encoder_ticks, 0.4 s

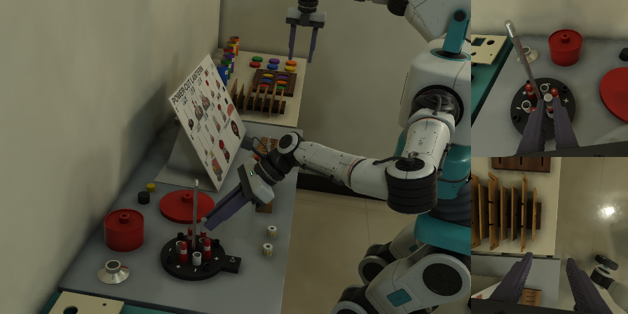R joints 120 29 -124 54 -58 91 92, 590 -303 239, 0 0 -100, -96 -27 0, 58. L joints 93 100 -107 126 -142 65 80, 425 544 93, 54 42 -73, 62 -79 0, 13. Torso joints 289. Base. Camera -84 1420 819, 41 -78 -48, -87 -50 7
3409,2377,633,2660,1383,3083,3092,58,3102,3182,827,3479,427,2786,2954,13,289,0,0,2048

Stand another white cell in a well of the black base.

3409,2376,633,2659,1383,3083,3092,58,3098,3179,825,3477,422,2784,2959,0,289,0,0,2048
